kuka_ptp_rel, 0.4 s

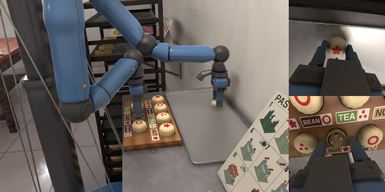R joints -54 -13 121 0 -108 50, 237 3 66, 0 0 -100, 9 -100 0, 65. L joints -14 33 56 0 -88 9, 608 87 33, 0 0 -100, -8 -100 0, 50. Torso joints 745. Base. Camera 242 -934 544, 3 91 -40, 100 -6 -7

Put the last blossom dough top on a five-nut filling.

R: PTP_REL {A1 7.28, A2 -5.28, A3 8.40, A4 0.16, A5 -3.14, A6 -11.60}
R: GRIP(94.0)
L: PTP_REL {A1 -3.52, A2 -11.25, A3 23.18, A4 0.00, A5 -11.90, A6 3.50}
L: GRIP(47.4)
